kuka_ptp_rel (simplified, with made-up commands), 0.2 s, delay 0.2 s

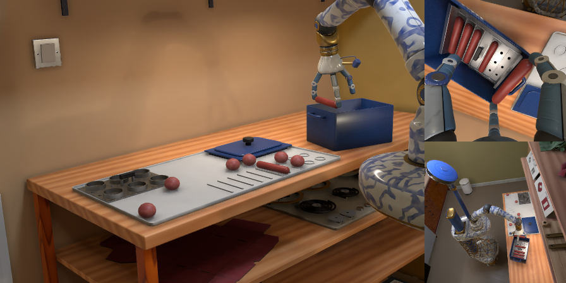R joints 20 38 -6 75 -8 63 -94, 560 -268 174, -1 -20 -98, 30 94 -19, 133, tips 0 -75 148, 66 34 148, -66 33 148. Torso joints 581. Base. Camera -552 1283 505, 72 -64 -25, -67 -74 -4

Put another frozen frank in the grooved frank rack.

PTP_REL {A1 1.27, A2 1.43, A3 -0.12, A4 -2.62, A5 0.28, A6 0.90, A7 -0.72}
GRIP(118.3)
